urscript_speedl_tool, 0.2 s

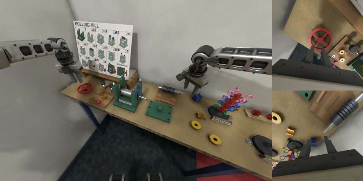R 304 352 372, 21 97 11, -48 0 88, 44. L -363 351 449, 1 100 0, 100 -1 1, 24. Base. Camera 1292, 0 70 72, 100 0 0

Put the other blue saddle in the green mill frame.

speedl(in_tool([-0.171, -0.083, 0.097, 0.09, -0.04, 0.46]), a=5) # right
rq_move(153) # right
speedl(in_tool([0.000, 0.000, 0.000, 0.00, 0.00, 0.00]), a=5) # left
rq_move(200) # left
set_base([0.000, 0.000, 0.00])
